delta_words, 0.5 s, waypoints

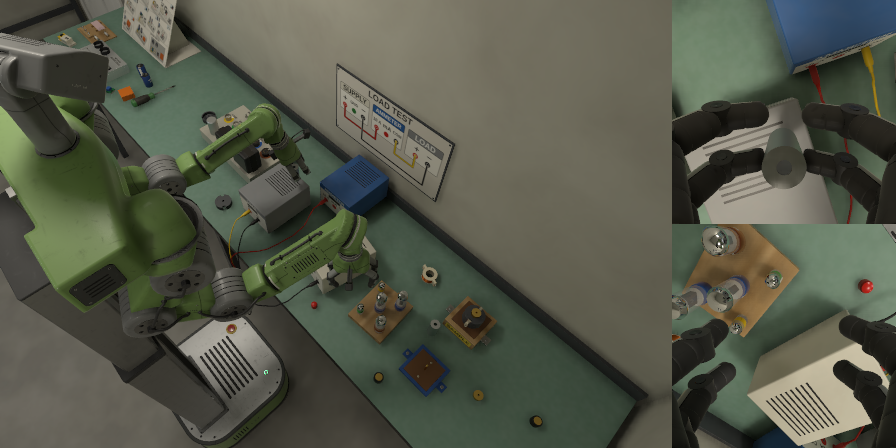R 52 1045 523, 9 100 3, -99 9 5, 77, tips 18 -46 147, 18 47 147, -18 46 146, -18 -46 147. L -111 1052 917, 32 94 14, 38 0 -92, 20, tips 18 18 131, 18 -18 130, -18 -19 131, -18 20 131. Base. Camera 1245, 0 83 56, 100 0 0

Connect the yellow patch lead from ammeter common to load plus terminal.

R right 0 close 1t500500500i500500500m500500500r500500500 L left 34 down 2 near 112 tipnear 1 open 1t500500500i500500501m500509496r500490495 B500500500
